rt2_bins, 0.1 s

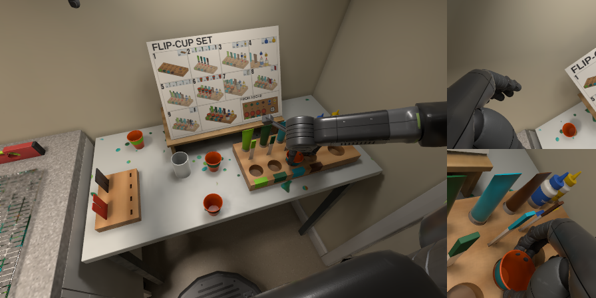R 400 -378 70, -2 0 -100, 53 -85 -1, 45, tips 14 16 125, 24 75 126, 6 75 125, -10 43 55, -22 42 51. L 582 92 513, 0 0 -100, -100 0 0, 96, tips 15 12 123, 21 -106 124, 4 -106 125, -13 -107 122, -28 -104 102. Base. Head -17 50. Camera 70 -24 617, 61 -19 -77, -29 -96 0

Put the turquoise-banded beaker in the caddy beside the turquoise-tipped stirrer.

0 128 128 128 128 128 128 138 128 125 128 128 130 128 128 130 128 128 128 128 128 128 128 128 128 128 128 128 128 0 128 128 128 128 128 128 128 128 128 128 128 128 128 128 128 128 128 128 128 128
